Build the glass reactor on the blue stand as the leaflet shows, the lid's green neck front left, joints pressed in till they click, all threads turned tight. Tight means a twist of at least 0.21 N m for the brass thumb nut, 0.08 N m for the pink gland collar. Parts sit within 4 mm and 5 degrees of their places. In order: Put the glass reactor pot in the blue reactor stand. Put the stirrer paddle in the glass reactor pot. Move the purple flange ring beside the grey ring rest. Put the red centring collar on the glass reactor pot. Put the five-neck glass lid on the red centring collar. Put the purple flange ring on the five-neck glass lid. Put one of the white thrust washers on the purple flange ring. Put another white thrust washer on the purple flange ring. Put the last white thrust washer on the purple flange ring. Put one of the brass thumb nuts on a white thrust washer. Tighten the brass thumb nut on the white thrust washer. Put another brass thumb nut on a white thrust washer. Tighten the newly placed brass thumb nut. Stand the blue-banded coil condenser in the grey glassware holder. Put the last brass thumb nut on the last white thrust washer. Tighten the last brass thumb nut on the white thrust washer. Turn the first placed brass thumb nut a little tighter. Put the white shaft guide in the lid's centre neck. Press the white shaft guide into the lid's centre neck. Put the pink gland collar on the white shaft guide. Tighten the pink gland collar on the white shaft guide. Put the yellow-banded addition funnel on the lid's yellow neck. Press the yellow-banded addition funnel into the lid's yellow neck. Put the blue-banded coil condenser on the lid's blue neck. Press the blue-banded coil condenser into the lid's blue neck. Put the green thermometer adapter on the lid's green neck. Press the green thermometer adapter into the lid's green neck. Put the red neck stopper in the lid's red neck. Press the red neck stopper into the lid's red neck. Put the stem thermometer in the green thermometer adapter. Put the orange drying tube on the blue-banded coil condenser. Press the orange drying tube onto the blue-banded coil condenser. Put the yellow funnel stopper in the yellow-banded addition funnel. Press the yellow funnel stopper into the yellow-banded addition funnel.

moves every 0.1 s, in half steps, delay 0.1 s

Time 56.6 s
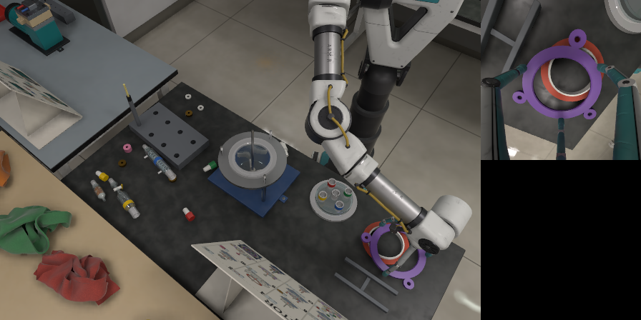C555 R611778356493599509561498579160t500416700i576545700m425544700e548678400

R502466500
R497460497500502500500
R482466486498506499500
R462476470496512499500
R436488450493520498500
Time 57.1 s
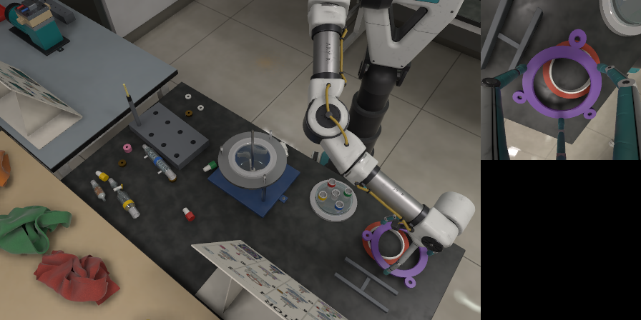C555 R610773354493599508563498578160t500416700i576545700m425544700e545675399

R416494434493528496500
R400498422490534494500
R393498417490536494500
R398500420490534494500i470483504
R406500426490530494500
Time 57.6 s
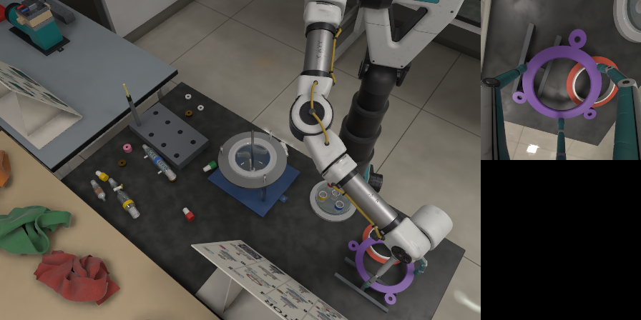C555 R592773340497600504577500564160t500416700i576545700m425544700e535674401

R428504444493524496500
R452508462495516497500i472483504m528485504
R475514481
R490518492
R500518498i471483505m529484505
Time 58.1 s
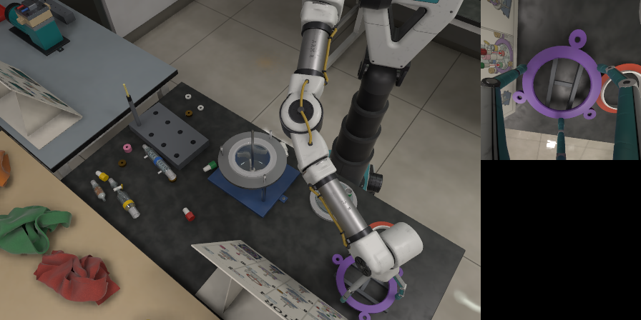C555 R581775331501600501585499553160t500416700i576545700m425544700e533675401

R500514500
R502508501498500500500
hold
hold
hold
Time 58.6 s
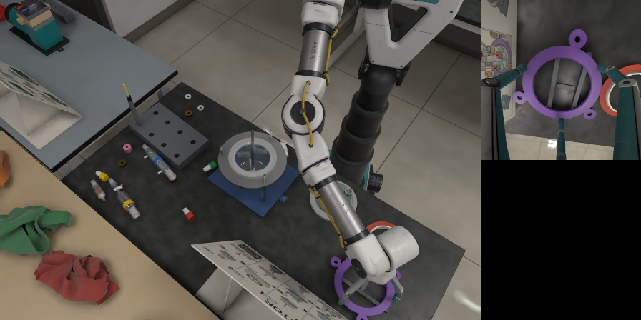C555 R580778330500600500585500553160t500416700i576546700m425544700e534676402

R502500501t499516503i478487505m521488504
Rt500505501i493496502m507496502
Rt500499500i501500500m499500500
Rt500499500i501500500m499501500
Rt500498500i501501500m499501500
Rt500498500i501501500m498501500
Rt500493500i504502500m495502500
Rt500491500i505502500m495502500
Ri504501500
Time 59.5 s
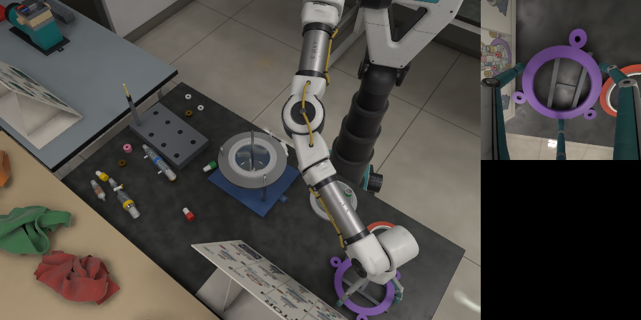C555 R581778330500600500585500553175t500407699i582549699m418548700e534676402

Rm499500500
Ri500499500m499500500
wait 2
R500486502t500506500i495497500m505497500
R500474502t500512500i490494500m510494500
R500456502t500512500i490494500m510494500
R503446503t500503501i495497502m503498501
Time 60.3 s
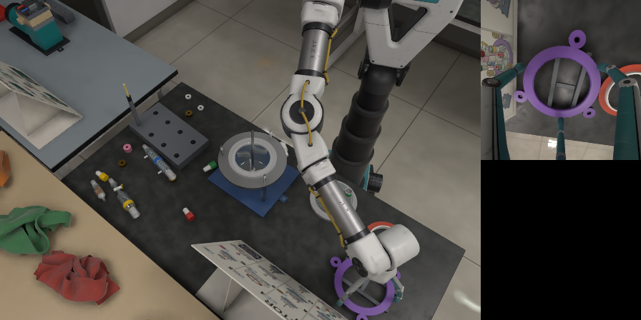C555 R580775331500600500585500553159t500415699i575543699m425543700e533675401

R509450512500502500500t500508502i488493503m511494503
R521462526500504500500t500510501i487492502m512493502
R540476554502508500500t500499499i502501499m498501499
R559484580502512501500t500500499i500500499m500500499
R580488608502516501500t500495499i508505498m494504498
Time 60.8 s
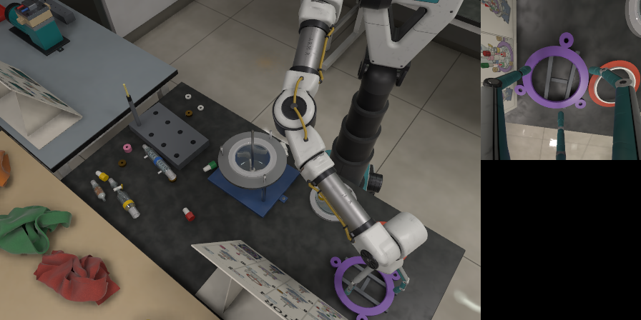C555 R585768337501600500587500550148t500419700i568539701m430540701e528672402

R593490625500518502500
R591490626500520500500
R582492616500518500500
R563496589502514500500
R544502561
